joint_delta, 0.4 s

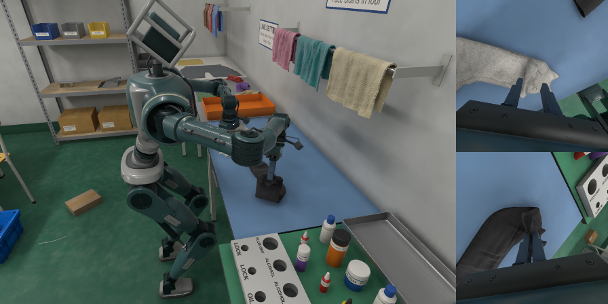R joints 92 53 -99 107 -93 108 -95, 396 -315 880, -23 -36 -90, -48 -76 43, 5. L joints 74 24 -85 121 77 -96 49, 319 35 844, 0 0 -100, -73 -68 0, 37. Torso joints 329. Base. Camera 56 -1054 1472, 20 83 -52, 97 -23 0

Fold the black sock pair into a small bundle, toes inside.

R539376386422533471509501 L503500501501504500501500 T498 B500500500
